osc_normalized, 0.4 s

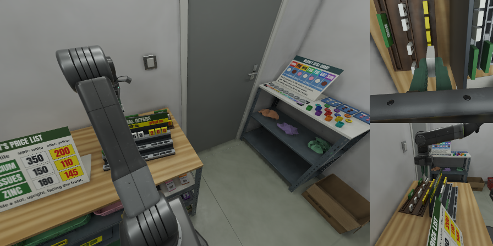R 698 22 254, 0 0 -100, -99 12 0, 11. Base. Camera -90 -34 733, 68 -31 -66, -41 -91 0

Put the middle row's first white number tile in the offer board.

[-0.653, 0.062, -0.055, 0.000, -0.008, -0.014, 1.00, 0.000, 0.000, 0.000]
